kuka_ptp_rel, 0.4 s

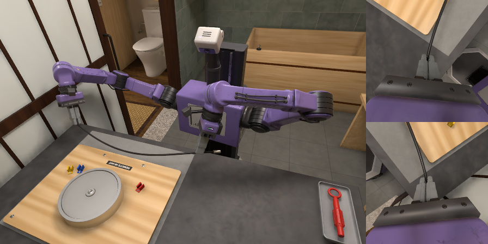R joints 151 72 60 80 71 124 -108, 491 -458 890, 33 24 -91, 92 -28 26, 6. L joints 152 43 71 112 94 96 -26, 423 101 889, 38 -16 -91, -83 -49 -26, 6. Torso joints 394. Base. Camera 917 340 1462, -67 -40 -63, -47 88 -7

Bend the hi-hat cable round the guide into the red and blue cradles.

R: PTP_REL {A1 -3.07, A2 -4.09, A3 1.12, A4 -3.76, A5 2.37, A6 -2.75, A7 5.80}
R: GRIP(0.0)
L: PTP_REL {A1 -0.93, A2 -3.47, A3 -0.90, A4 -4.61, A5 -0.81, A6 0.06, A7 2.97}
L: GRIP(0.0)
